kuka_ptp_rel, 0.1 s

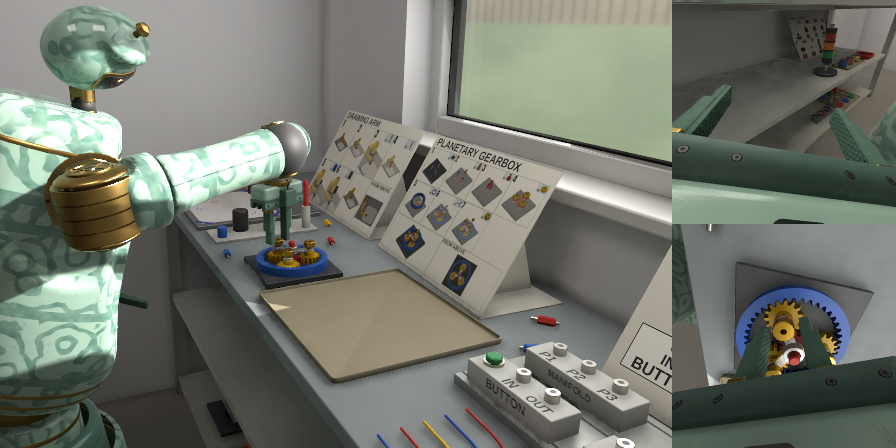R joints 116 -11 -103 65 -106 97 -65, 532 113 828, 0 0 -100, 94 34 0, 33. L joints -33 20 20 88 164 -89 59, 232 310 607, 69 -72 -7, -71 -66 -25, 110. Torso joints 163. Base. Camera 24 -1100 1276, 45 84 -30, 88 -47 1

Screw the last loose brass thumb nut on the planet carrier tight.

R: PTP_REL {A1 0.39, A2 -0.30, A3 -0.72, A4 -0.16, A5 0.96, A6 -0.71, A7 -12.33}
